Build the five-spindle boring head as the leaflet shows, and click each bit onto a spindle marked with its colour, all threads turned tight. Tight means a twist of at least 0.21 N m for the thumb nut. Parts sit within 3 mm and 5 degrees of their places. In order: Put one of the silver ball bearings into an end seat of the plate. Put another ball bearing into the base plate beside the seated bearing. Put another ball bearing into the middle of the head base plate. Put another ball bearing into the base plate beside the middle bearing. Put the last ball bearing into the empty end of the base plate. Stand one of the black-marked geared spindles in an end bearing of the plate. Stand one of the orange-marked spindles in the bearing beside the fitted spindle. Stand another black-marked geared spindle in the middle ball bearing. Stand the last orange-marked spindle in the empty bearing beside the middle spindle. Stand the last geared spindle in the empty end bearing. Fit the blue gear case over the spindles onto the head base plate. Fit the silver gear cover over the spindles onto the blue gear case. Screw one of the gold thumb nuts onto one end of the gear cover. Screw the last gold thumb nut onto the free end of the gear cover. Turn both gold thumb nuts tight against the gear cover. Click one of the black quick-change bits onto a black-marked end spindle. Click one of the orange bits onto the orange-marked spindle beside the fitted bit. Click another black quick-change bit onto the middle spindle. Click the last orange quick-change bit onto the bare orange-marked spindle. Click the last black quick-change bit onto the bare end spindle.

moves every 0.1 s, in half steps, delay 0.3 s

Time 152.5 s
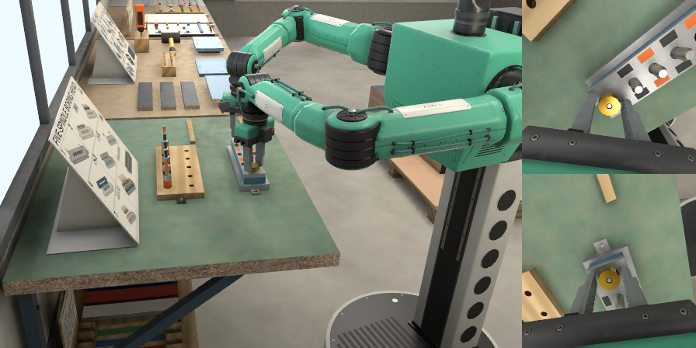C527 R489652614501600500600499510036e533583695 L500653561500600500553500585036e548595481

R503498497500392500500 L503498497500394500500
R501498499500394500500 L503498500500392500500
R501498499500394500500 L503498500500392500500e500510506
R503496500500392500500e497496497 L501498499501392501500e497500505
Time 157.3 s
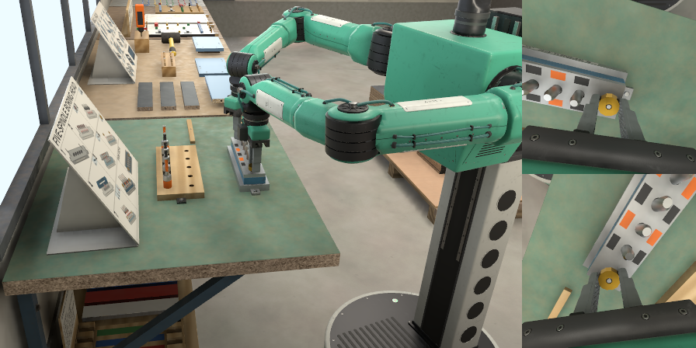C527 R490652614500600499431500427027e533583695 L501653561500600500516500401027e547591481

R501496501503600500500 L499496499500600500500
R503496503501562501500 L500496500501562501500
R503496503501522501510 L500496500501520501510
R503496503501504499509 L500496500500502503509
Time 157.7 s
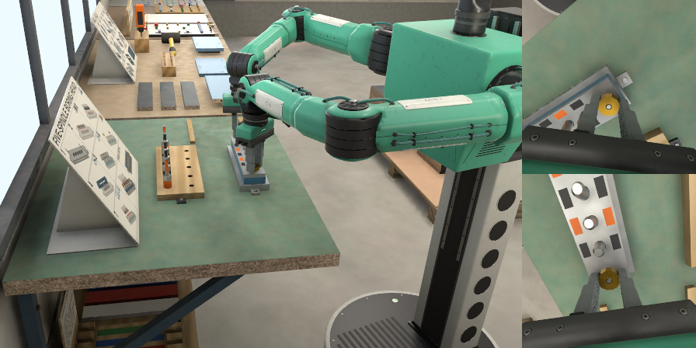C527 R490652614500600500400500500027e533583695 L501653561501600500439500421027e547590481

hold
R501496499501498501500 L503498500500500500500
R503496497501490501500 L503498500501492499500
R503498497500454500500 L503498500500456500500e498498507
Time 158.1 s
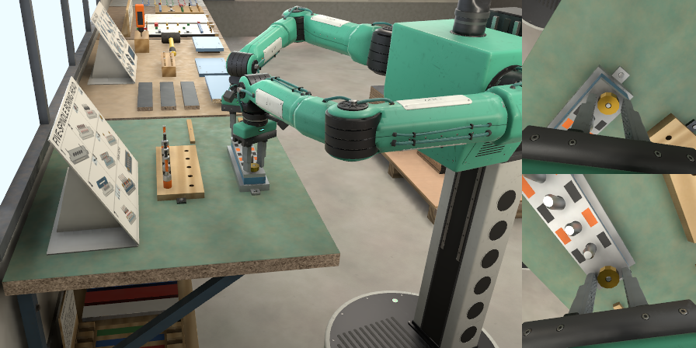C527 R489652615501600500402501519036e533583695 L500653561500600500426500433036e547590481

R503498500500414500500 L503498497500418500500
R503496500500396500500 L501496499501400501500
R504498499500392500500e497494497 L503498500501398501500e498504504
R503498497500392500500 L504498499500398500500
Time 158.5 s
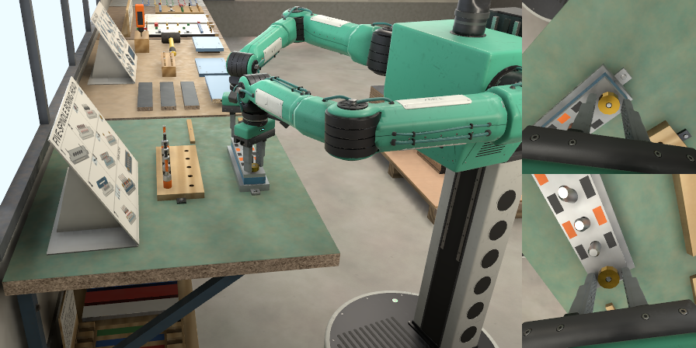C527 R489652614500600500400500495036e533583695 L500653561500600500443500418036e547590481

R501496499500394500500 L504498499500398500500
R503498500500394500500 L501498499500398500500e500500503
R503498500499392499500 L501498499500398500500
R503498500499392499500 L503496500500396500500
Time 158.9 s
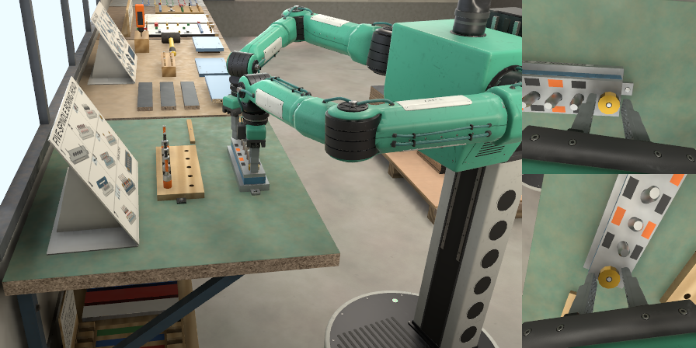C527 R490652614500600500436500423036e533583695 L500653561500600500517500401036e547590481

R503498500500392500500e499496496 L503498500500396500500
R501498499499392501500 L501498499499398501500
R501496499499392501500 L503498497499398501500
R503498500500394500500 L504498499501398501500e500506500
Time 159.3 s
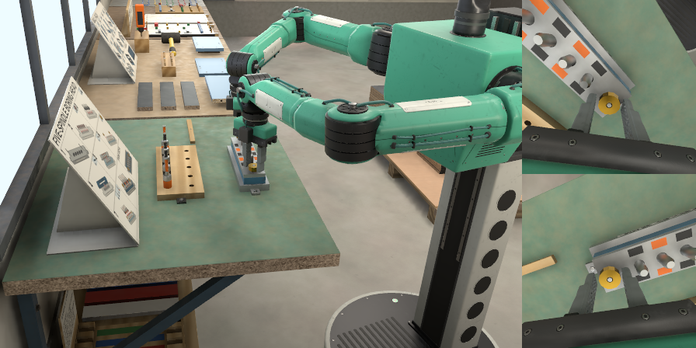C527 R490652614501600500512500401036e533583695 L500653561501600500582500443036e547591481

R503498497500394500500e497498497 L503498500501398501500
R503498497500392500500 L501498499500398500500
R503498500500392500500 L504498499500396500500
R503498500500392500500 L504500499500396500500
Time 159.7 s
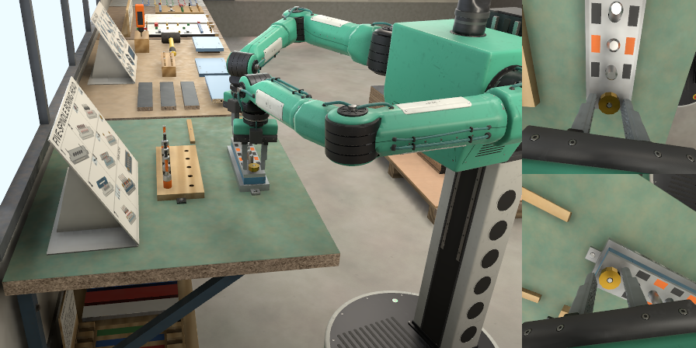C527 R490652614500600500581500441036e533583695 L500653561500600500599500517036e547592481

R501496499500392500500 L501498499501398501500e498506504
R501496499500392500500e497494497 L503498500501398501500e499498501
R503498500500392500500 L503496500500398500500
R503496500500394500500 L501496499500398500500
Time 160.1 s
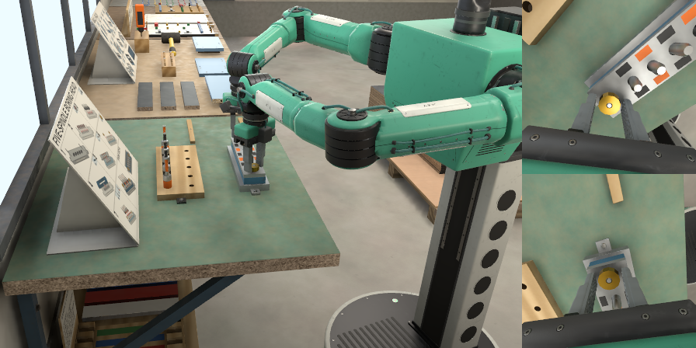C527 R489652614500600500598500520036e533583695 L500653561500600500557500582036e548594481

R504498499499394499500 L503498497501398501500
R501498499500392500500 L503498497501396501500
R501498499500392500500 L503498500500404500500
R501498499500392500500 L503498500500442500500
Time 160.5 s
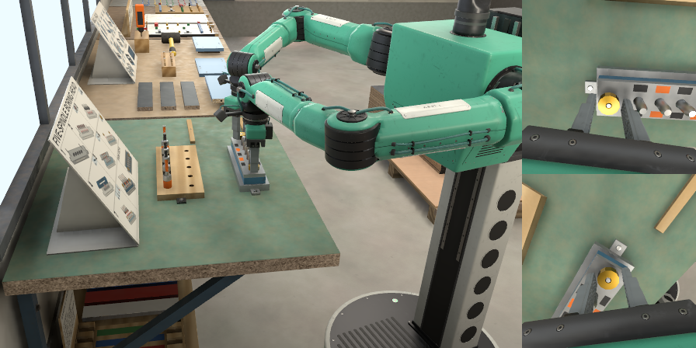C527 R490652614500600500552500585036e533583695 L500653561500600500483500599036e548595481

R503498500500392500500e496496496 L503498500500480500485
R504498499500392500500
R503498497500400500500 L504500499500508500500
R503498500500438500500 L503500500501544501500
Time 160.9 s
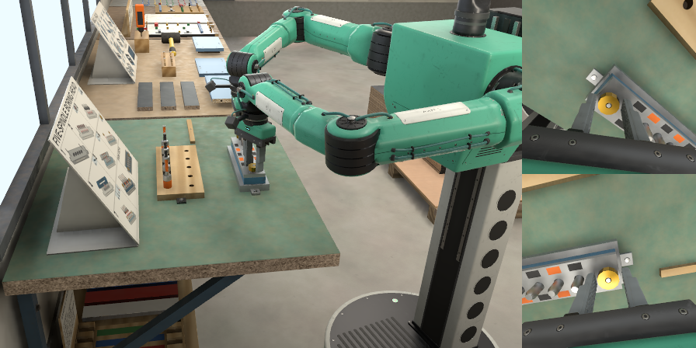C527 R489652614500600500473500596036e533583695 L500653561500600500433500575036e548598481

R503496500500480500485 L503500500500580500500e497490503
Re497496497 L503500500500598500493e495490507
R501498499501508501500 L504500499500600500504
R501496499501544501500 L504498499500600500500
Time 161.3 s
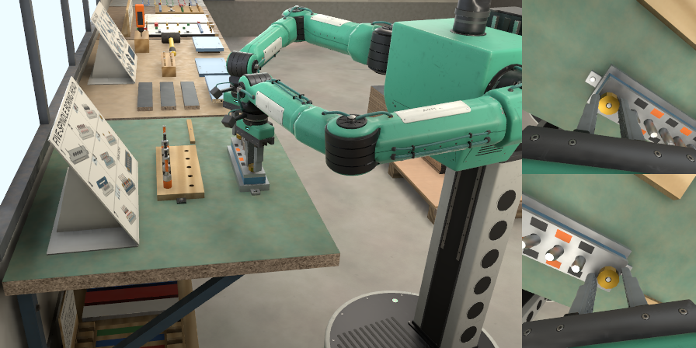C527 R490652614500600500424500565036e533583695 L500652561500600500451500587027e548597481

R503498500500582500500 L504498499500600500500e499490501
R503498500500600500500 L503498497500600500500
R503498500500602500500 L503498497500600500500
R501498501500602500500 L503498497499600499500e498492504
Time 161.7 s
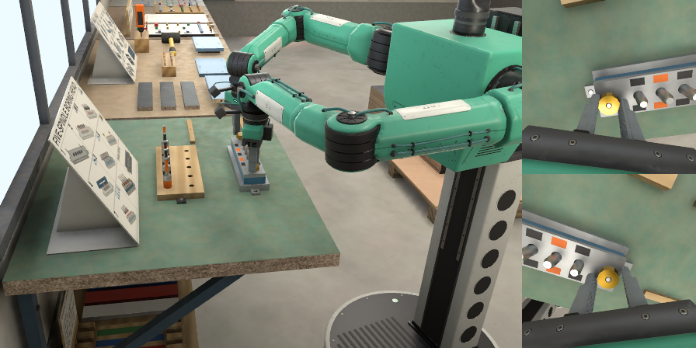C527 R489652614500600500441500581036e533582695 L500653561500600500525500597027e548595481

R501498501501604501500 L503498497499600499500
R501498501501604501493e499496496 L503498497500600500500
R501498501500604500504 L503498497500600500500
R501498501500604500500 L503498497499600501500
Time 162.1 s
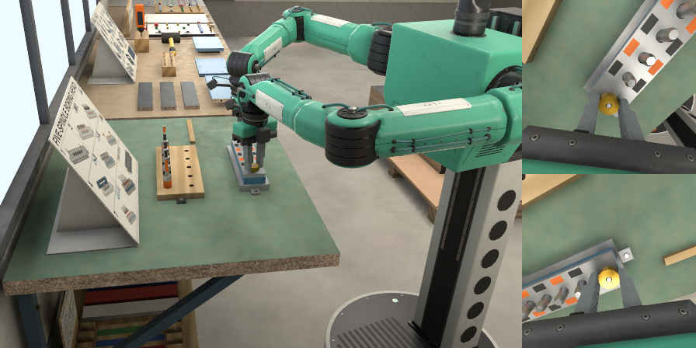C527 R490652614500600500515500599027e533583695 L500653561500600500585500553027e548593481

R501498501503602500500 L503498497499598501500e497492505
R501498501503602500500e499500496 L502498496499598501500
R501498501500604500500 L500498497499600501500
R501498501500604500500 L500498497499600501500
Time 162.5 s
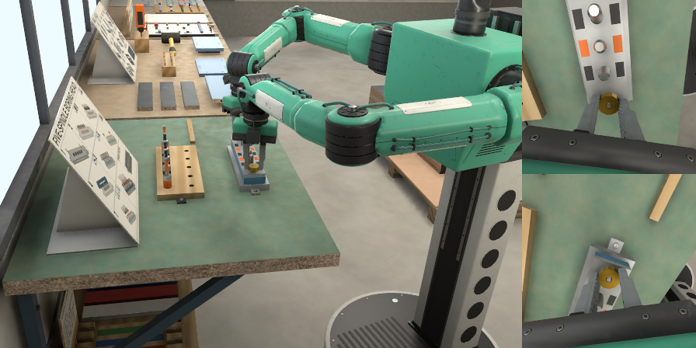C527 R490652614500600500581500559027e533583695 L500653561500600500598500479027e548592481

R501498501501604501500 L500498497499600501500
R501498501503604500500e497494497 L500498497499600501500e498496504
R501498501503602500500 L501498499500600500500
R501498501501602501500 L503498500500602500490e498492504
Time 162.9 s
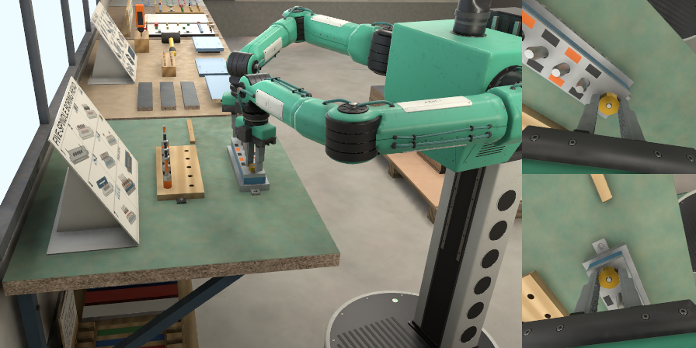C527 R490652614500600499599500484027e533583695 L501653561500600500557500418027e547591481

R501496501501604501500 L504498499500594500490
R501496501501604501500 L503498497500558500500
R501498501501606501500 L501498499500520500500
R501498501500606500490e499496496
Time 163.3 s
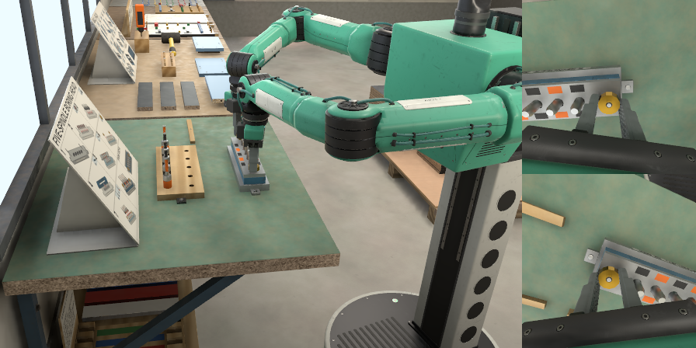C527 R490652614500600500559500419027e533583695 L500653561500600500485500401029e547590481

R501498501500598500500
R501498501501560501500 L501498499499502501504
hold
hold
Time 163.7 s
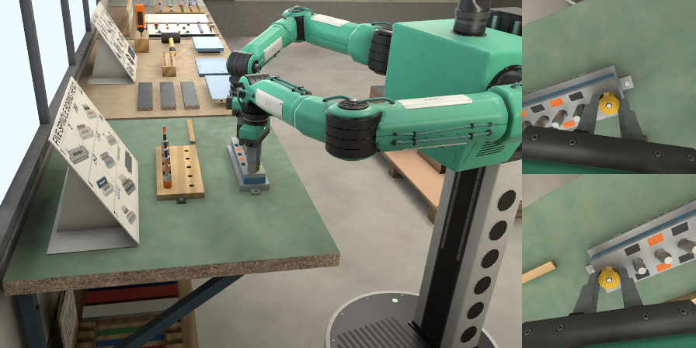C527 R490652614500600499484500401028e533583695 L500653561500600500469500405027e547590481

R501498501501502499500
hold
hold
R501498501501530501500 L501498499500530500500
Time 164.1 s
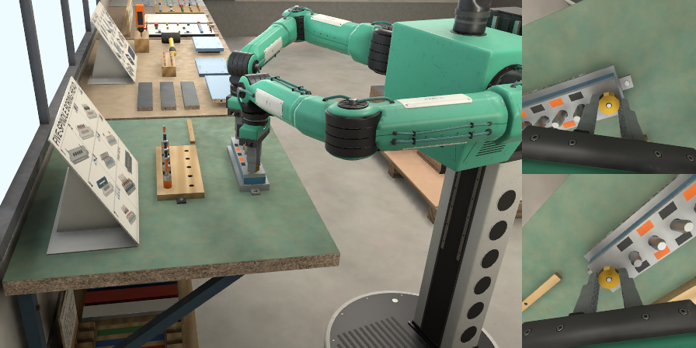C527 R490652614500600500468500405028e533583695 L500653561500600500469500405027e547589481

R501498501501554501500 L501498499500554500500
R503498500500540500500 L503498497500540500500
L503498497500516500490
L503498497500504500490
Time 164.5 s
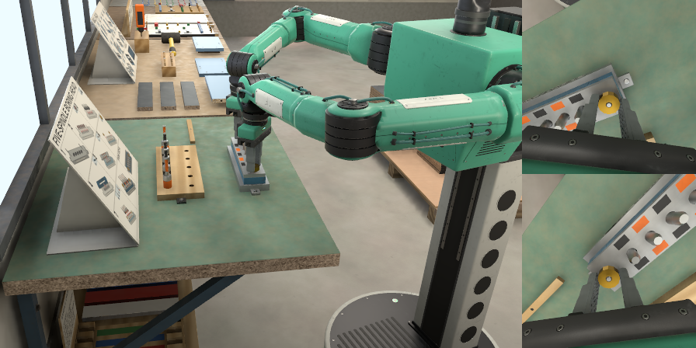C527 R489652614500600500454500411029e533583695 L500653561500600500455500411029e547589481

hold
hold
hold
L503498497499500501513
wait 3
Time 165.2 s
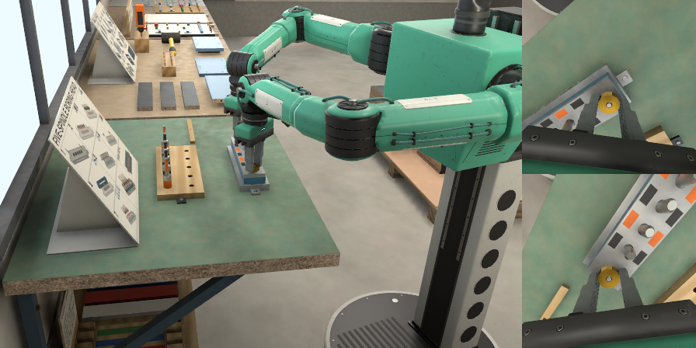C527 R489652614500600499444500417029e533583695 L500653561500600500445500417029e547590481

L503488500
L504472499
R503498500501500501513 L509454486
L519440461500496500500
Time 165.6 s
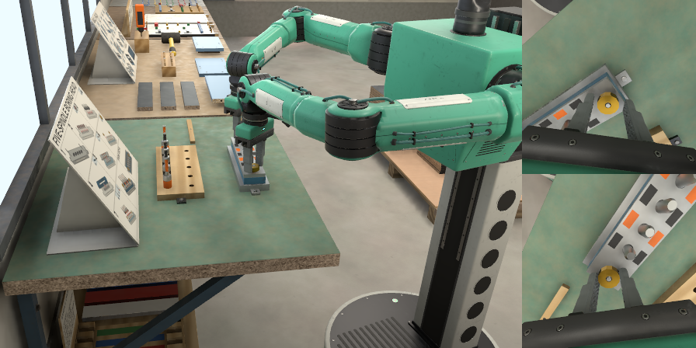C527 R489652614500600500444500417029e533583695 L500653561500600500445500417042e547589481

R501488499e497502497 L528436438500494500500e516464437
R502468496500498500500e499494499 L537446421501494499500e526468424
R495458494500490500500e496490496 L540456413500494500500
R485458492500476500500e487490488 L543464410500494500500
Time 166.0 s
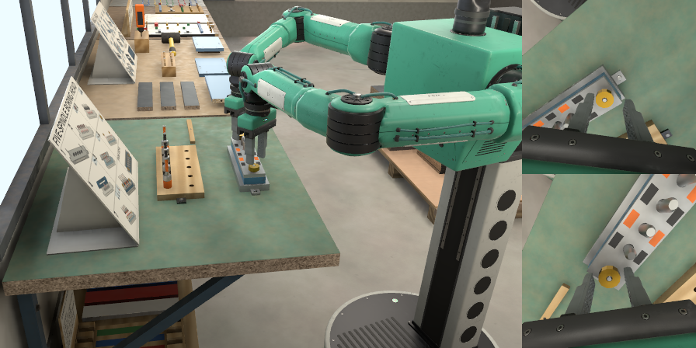C527 R489652615500600500444500417042e533583695 L502644557500600499446499416042e548585476

R477464489501468499500e480490483 L542468409500492500500
R474472486500464500497 L542470409500492500500
R474480486500462500500 L543472408499492499500
R474484486500462500500 L543472408499492499500e557486422
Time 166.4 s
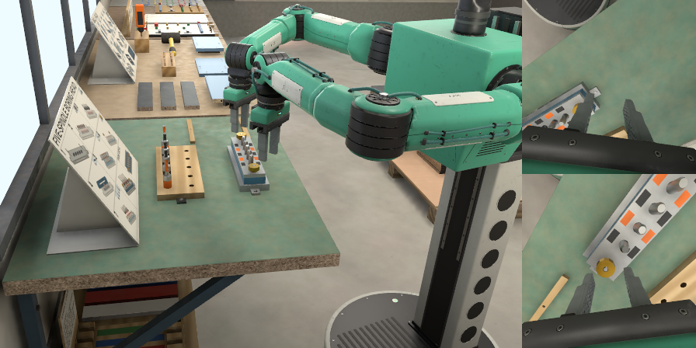C527 R487644614500600500452500412042e532581694 L510634539499600500450500414042e555579457

R474486486500462500500 L542478409501494499500e559488428
R474486486500464500500 L540486416501494499500
R473488484500464500500 L532496434499494499500
R472490487500462500500 L519510461
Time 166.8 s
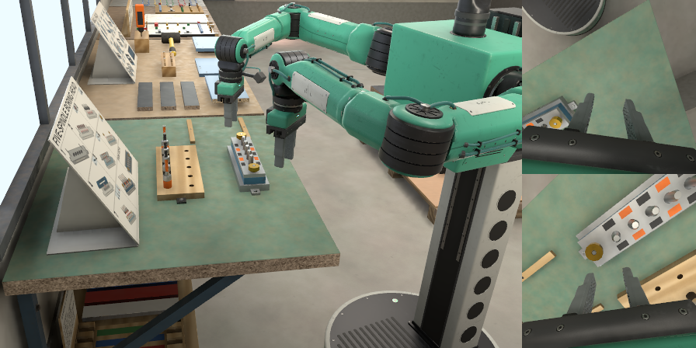C527 R480639610500600500482500402039e527579689 L520627516499600500456500410042e570576434

R471492488500462500497 L508516485
R472494487499462501500
R474492486500464503500
R474492486501464501500 L504498499
